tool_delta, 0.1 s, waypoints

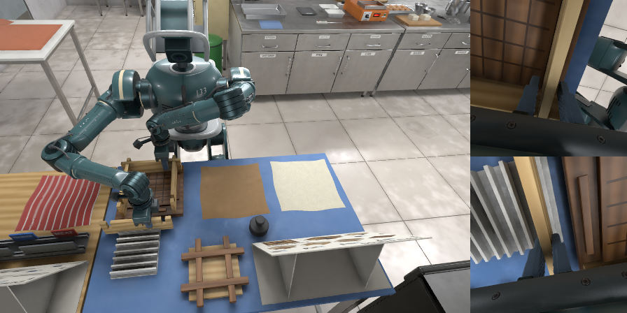R -260 805 446, -1 100 0, -12 0 99, 12. L -249 791 701, -1 100 -1, -13 0 99, 28. Base. Camera 862, 3 72 69, 100 -4 0

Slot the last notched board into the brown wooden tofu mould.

R500500447500500500488 L497496451500500501500 B500500500
